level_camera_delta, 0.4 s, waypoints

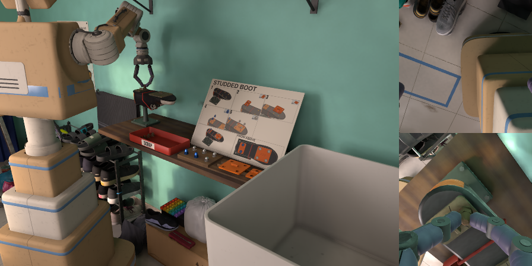R -277 321 1562, 1 100 0, 99 -1 10, 6, tips 0 -12 146, 0 11 146. L -742 543 1419, 0 100 0, 97 0 -26, 126, tips 0 75 146, 0 -74 147. Base. Camera 1269, 0 35 94, 100 0 0

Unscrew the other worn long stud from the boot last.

R500500499500531500508t500496500i500504500 L500500500 B500500500
